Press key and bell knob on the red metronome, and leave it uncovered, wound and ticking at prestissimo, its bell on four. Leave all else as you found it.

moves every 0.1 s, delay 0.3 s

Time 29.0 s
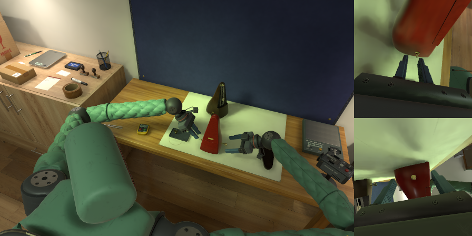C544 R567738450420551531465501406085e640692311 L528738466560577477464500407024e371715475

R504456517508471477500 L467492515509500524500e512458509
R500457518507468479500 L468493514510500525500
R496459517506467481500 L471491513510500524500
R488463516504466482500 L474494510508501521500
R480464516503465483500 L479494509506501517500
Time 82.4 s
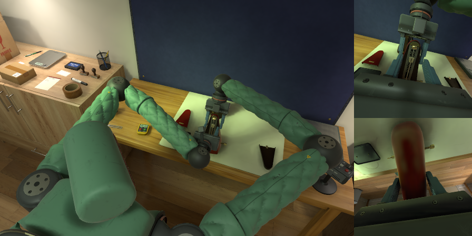C544 R545712457485591460594500466062e619656372 L541699446534515593594500465037e430668475

L504498516
L502499511
L501499506
hold
L500499500
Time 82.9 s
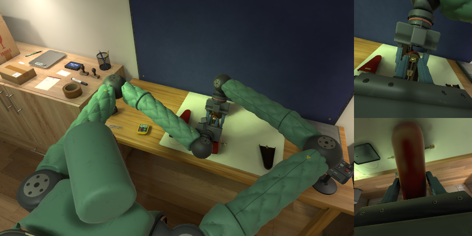C544 R545712457485590460594500466062e619657372 L544696455534515593594500466024e426665476

hold
hold
L498499499500500500476
hold
hold
hold
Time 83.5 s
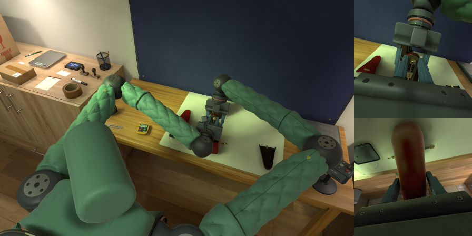C544 R545712457485591460594500466062e619657371 L545697456534515593594500465024e425666476

L499498500
L499496500e500499500
L499493500e499495500
L499490500500500500500e499497500
L499489500
L499492499
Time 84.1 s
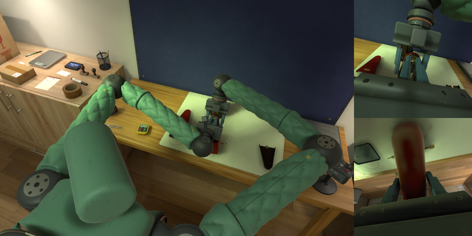C544 R545712457485590460594500466062e619657372 L545696456534516593594500465011e425665476

hold
hold
L498497498501500499517
L498500497
L498500498
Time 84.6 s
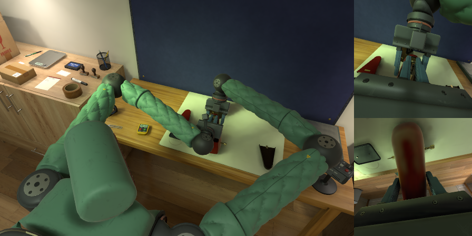C544 R545712457485590460594500466062e619656372 L545695457534517592594500465011e425664476

L498503499
L498507498500500501500
L497514494499500501500e502511501
L497521494497500501500e502515501
L497526495497500501500e502518501
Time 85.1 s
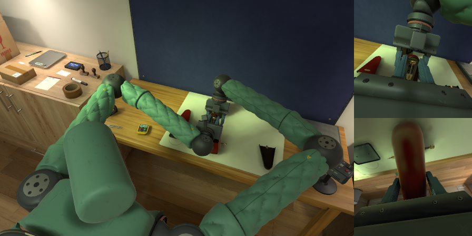C544 R545712457485591460594500466062e619656371 L544695456534516593594500465028e425665476

L498522498497500501500
L499512499
L499505499
hold
hold
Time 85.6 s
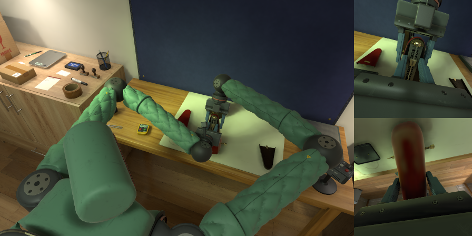C544 R545712457485591460594500466062e619656372 L544706454534521592594500465028e426670476

hold
L498498500500500500497
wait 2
L499499499500500500497
hold
L499498500500500500497
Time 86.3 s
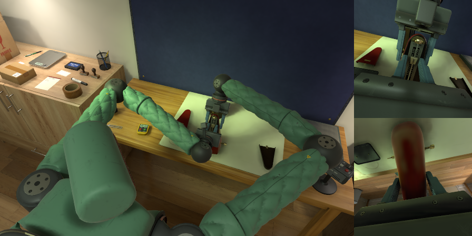C544 R545712457485591460594500466062e619656372 L544707454534521592594500465025e426672477

L499498500
L499498500500500500497
L499499499
L499499499500500500497
hold
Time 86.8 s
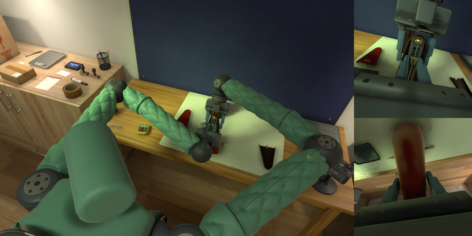C544 R545712457485591460594500466062e619656372 L544707454534521592594500465019e426672477

L499498499500500500497
L498502499
L498508498
L498517497e502512500
L498523496e503514500
L498527496e505518499
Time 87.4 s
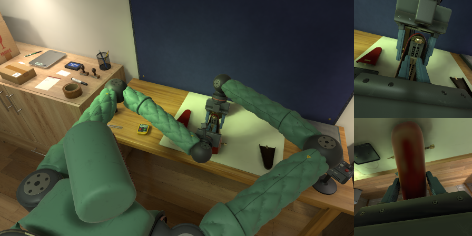C544 R545712457485591460594500466062e619656372 L544708454534521592594501465015e426672477

Re498504504 L497527496e503519499
L497522497e502518499
L498514498e502512499
L499507499
hold
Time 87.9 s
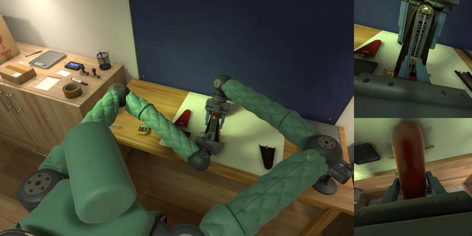C544 R545712457485591460594500466062e619656372 L543721452534521592594501465015e428679476

L499498500
hold
hold
R499497500500500500500
hold
hold
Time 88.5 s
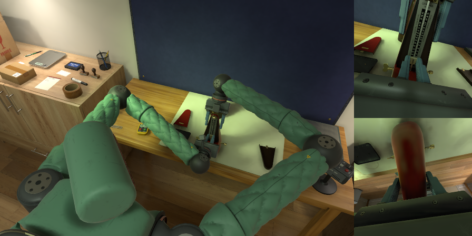C544 R545712457485591460594500466062e619656372 L543724452534521592594501465015e428681476

hold
hold
R499496499
hold
hold
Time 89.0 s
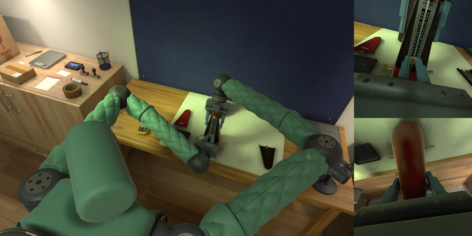C544 R545712457485590460594500466062e619656372 L543724452534521592594501465015e428681476

hold
R498499499500500500528 L499499500500500500513
hold
hold
R499498500
hold
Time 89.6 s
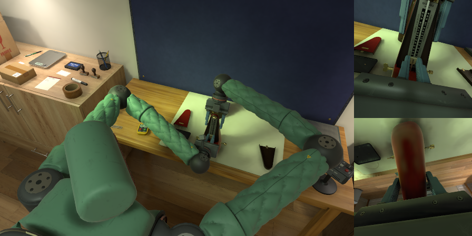C544 R545712457485591461594500466066e619656371 L543724452534521592594501465015e428681476

R500497502 L494498501
R501492504500500499500 L489496503
R501482508 L487496504
R502472512 L488497503
R504463515 L490498496e495502501
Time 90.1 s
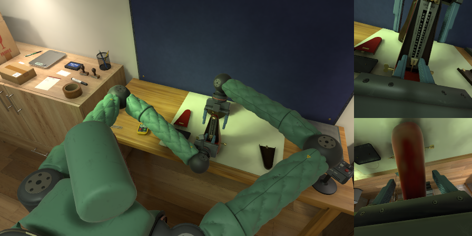C544 R545712458485591460594500466090e619656372 L542724452534521592594501465028e428681476

R505457517e487483513 L492497488e500501499
R506455518e483469512 L491491478e506500498
R506456517e482468512 L490485472e509499498
R504464513e485479512 L492482471e511497497
R503474510e488486510 L496481474e516483495
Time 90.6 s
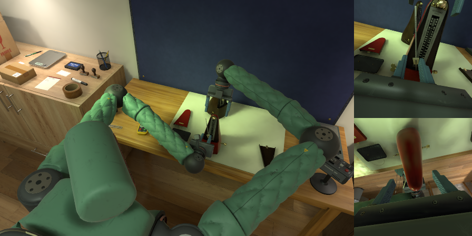C544 R548695465485591460594500466090e615650375 L537723450534521592594501465028e424680477

R502482508e487482508 L499481477e523453491
R502483506e488484507 L502481479e526439488
R500485504e491492508 L503483482e523447486
R499491502 L502489488e513472491
hold
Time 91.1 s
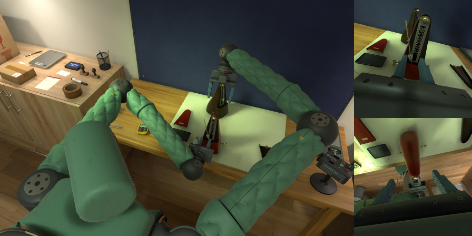C544 R550681472486591460594500466090e609635377 L535714437534521592594501465028e432670475

hold
R498498500 L499499500
hold
hold
hold
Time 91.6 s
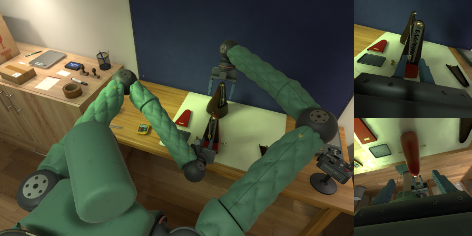C544 R551678473486591460594500466090e607632378 L536711433534521592594501465028e439655470

R499498499 L500498498
Le500500500
L499499498
hold
L499499499
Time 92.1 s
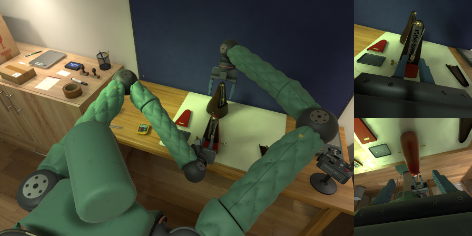C544 R551678473486591460594500466090e607632378 L536710433534521592594501465028e440655470

hold
hold
hold
hold
hold
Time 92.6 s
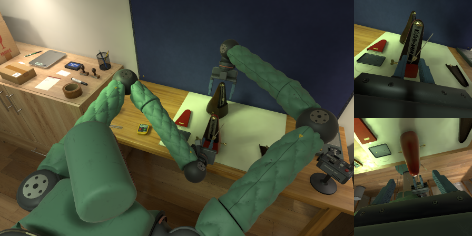C544 R551678473486591460594500466090e607632378 L536710433534521592594501465028e440655470

hold
hold
hold
hold
hold
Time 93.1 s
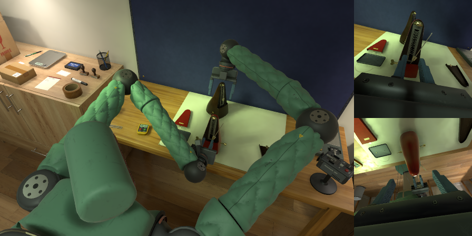C544 R551678473486591460594500466090e607632378 L536710433534521592594501465028e440655470

hold
hold
hold
hold
hold
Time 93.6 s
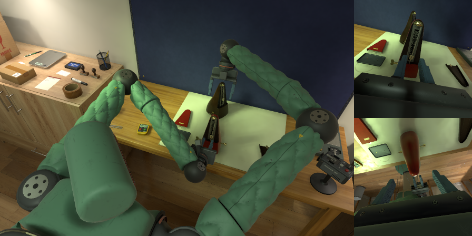C544 R551678473486591460594500466090e607632378 L536711433534521592594501465028e440655470

hold
hold
hold
hold
hold
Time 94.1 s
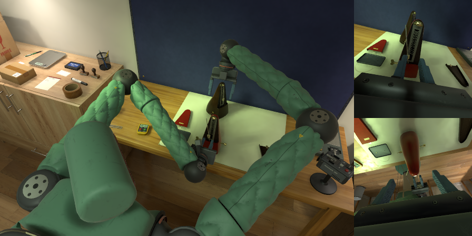C544 R551678473486591460594500466090e607632378 L536711433534521592594501465028e440655470

hold
hold
hold
hold
hold
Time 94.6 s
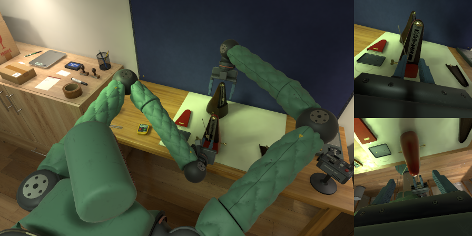C544 R551678473486591460594500466090e607632378 L536711433534521592594501465028e440655470

hold
hold
hold
hold
hold
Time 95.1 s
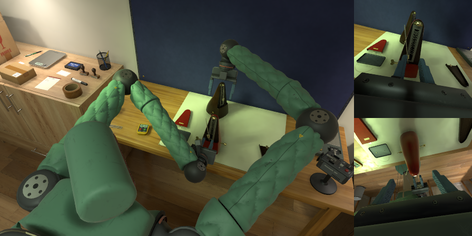C544 R551678473486591460594500466090e607632378 L536711433534521592594501465028e440655470

hold
hold
hold
hold
hold
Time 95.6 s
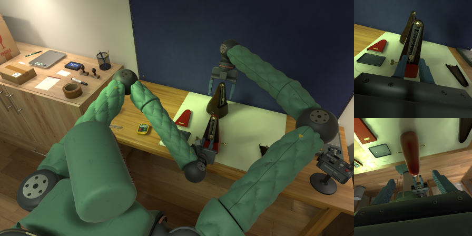C544 R551678473486591460594500466090e607632378 L536711433534521592594501465028e440655470

hold
hold
hold
hold
hold
